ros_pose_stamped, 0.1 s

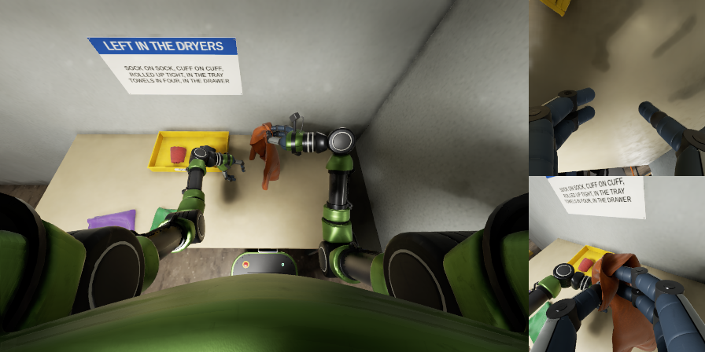R 536 -25 1254, 66 60 -46, 59 -79 -18, 0, tips 0 -8 146, 12 6 147, -12 6 147. L 562 140 892, -7 -41 -91, 52 -79 31, 49, tips 0 34 146, 12 -33 147, -12 -32 147. Base. Head 0 63. Camera 97 0 1784, 45 0 -89, 0 -100 0
right_pose: {position: {x: 0.5359, y: -0.0255, z: 1.2540}, orientation: {x: -0.824, y: -0.225, z: -0.464, w: 0.236}}
right_gripper: {position: 0.0000}
right_thumb: {thumb_x: 0.0000, thumb_y: -0.0081, thumb_z: 0.1463}
right_index: {index_x: 0.0115, index_y: 0.0064, index_z: 0.1468}
right_middle: {middle_x: -0.0115, middle_y: 0.0061, middle_z: 0.1473}
left_pose: {position: {x: 0.5622, y: 0.1396, z: 0.8920}, orientation: {x: 0.943, y: 0.258, z: -0.091, w: 0.190}}
left_gripper: {position: 0.0494}
left_thumb: {thumb_x: 0.0000, thumb_y: 0.0338, thumb_z: 0.1456}
left_index: {index_x: 0.0115, index_y: -0.0329, index_z: 0.1466}
left_middle: {middle_x: -0.0115, middle_y: -0.0325, middle_z: 0.1467}
base: {forward: 0.0000, left: 0.0000, turn_left: 0.000}
head: {pan: 0.000, tilt: 1.100}

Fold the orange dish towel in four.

right_pose: {position: {x: 0.5312, y: -0.0211, z: 1.2553}, orientation: {x: -0.820, y: -0.233, z: -0.465, w: 0.239}}
right_thumb: {thumb_x: 0.0000, thumb_y: 0.0179, thumb_z: 0.1314}
right_index: {index_x: 0.0115, index_y: -0.0121, index_z: 0.1374}
right_middle: {middle_x: -0.0115, middle_y: -0.0150, middle_z: 0.1367}
left_pose: {position: {x: 0.5533, y: 0.1317, z: 0.9039}, orientation: {x: 0.909, y: 0.312, z: -0.165, w: 0.224}}
left_thumb: {thumb_x: 0.0000, thumb_y: 0.0340, thumb_z: 0.1456}
left_index: {index_x: 0.0115, index_y: -0.0332, index_z: 0.1467}
head: {pan: 0.001, tilt: 1.099}
